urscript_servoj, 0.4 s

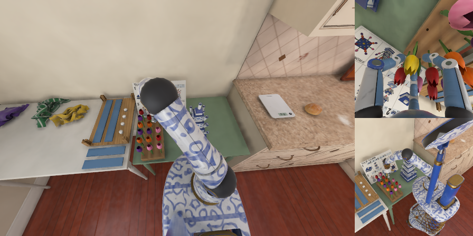R joints -49 41 -22 100 14 34 -77, 506 253 183, 17 -2 -98, -16 99 -5, 43, tips 0 -30 147, 26 14 147, -26 14 147. Torso joints 593. Base. Camera 11 146 866, 57 -4 -82, -7 -100 0
servoj([-0.8511, 0.7145, -0.3772, 1.7515, 0.2412, 0.5880, -1.3505])
rq_move(178)
set_thumb([0.000, -0.030, 0.147])
set_index([0.026, 0.014, 0.147])
set_middle([-0.026, 0.014, 0.147])
set_torso([0.593])
set_base([0.000, 0.000, 0.0000])

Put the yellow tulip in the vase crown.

servoj([-0.8506, 0.7128, -0.3776, 1.7498, 0.2402, 0.5908, -1.3503])
rq_move(218)
set_thumb([0.000, -0.017, 0.147])
set_index([0.014, 0.008, 0.147])
set_middle([-0.014, 0.008, 0.147])
